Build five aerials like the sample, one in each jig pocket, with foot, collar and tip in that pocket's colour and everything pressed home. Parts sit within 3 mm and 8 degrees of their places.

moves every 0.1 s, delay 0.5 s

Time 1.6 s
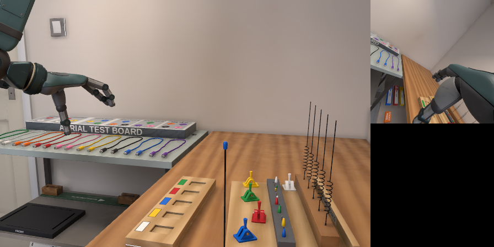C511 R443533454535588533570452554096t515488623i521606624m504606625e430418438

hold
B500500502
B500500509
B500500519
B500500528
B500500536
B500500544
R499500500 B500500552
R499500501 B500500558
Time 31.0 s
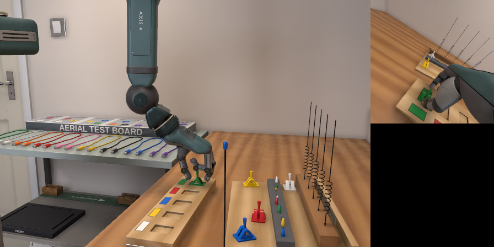C511 R506572462507598521596499471018t515523624i515570625m506543574e468433456

R528501459493500496500
R529501457492500496500
R528502457492500496500
R528502458492500496500
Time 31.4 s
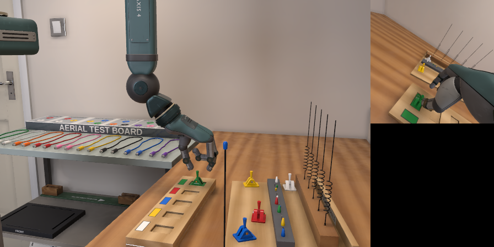C511 R511565456510598518595496471018t515523624i515570625m506543574e467428452

R528501459492500496500
R526502461492499497500
R519507470493499497500
R511510481494498497500
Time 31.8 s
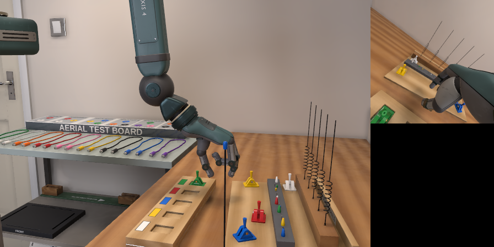C511 R522565440515599508595488471018t515523624i515570625m506543574e467432442

R505507491
hold
hold
hold
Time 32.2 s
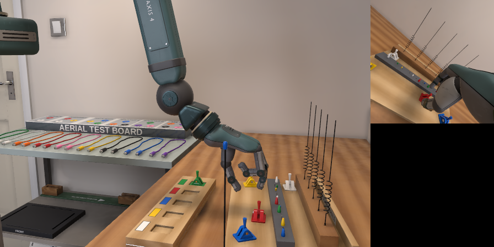C511 R534566423520598497594480474018t515523624i515570625m506543574e467439435

hold
R499509501499500495500
R499517502498500491500
R499519502498500493500
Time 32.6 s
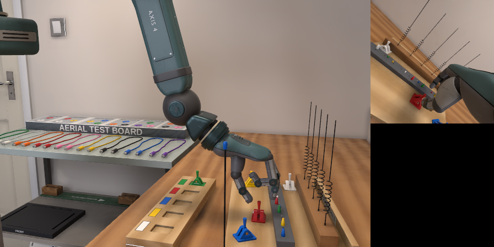C511 R536569419522597493594477476018t515523624i515570625m506543574e467442434

R500516501
R499510500
hold
R500502500
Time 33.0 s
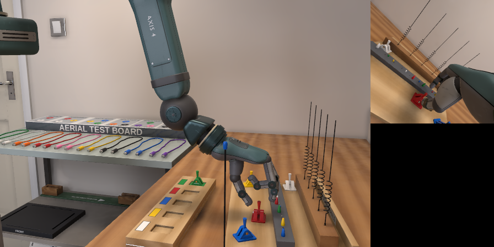C511 R536572420528596492593471476018t515523624i515570625m506543574e467447434

hold
hold
Rt500510500i500489500
Rt500501500i500499500m500500499
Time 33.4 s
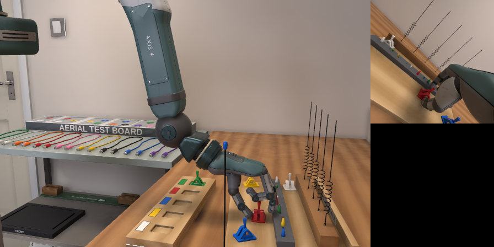C511 R536577420530595491592468477018t515524624i515570625m506543574e467452434

Rt500502500i500498500m500500498
Rt500502500i500498500m500500497
Ri500497500
Rm500500498
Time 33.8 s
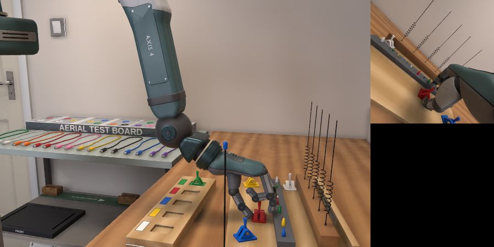C511 R536577420530595491592469477015t515526624i515568625m506543574e467452434

Rt500503500i500498500
Ri500498499
Ri500497499
Rt500503499
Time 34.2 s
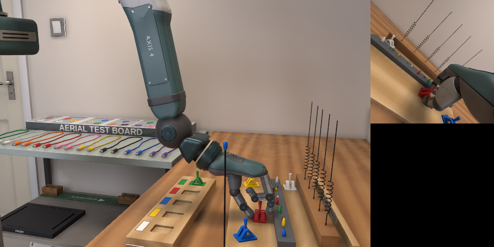C511 R536577420530595491592469477010t515529624i515564625m506543572e467452434

hold
hold
R500500501496497501500
R501500502490492502500
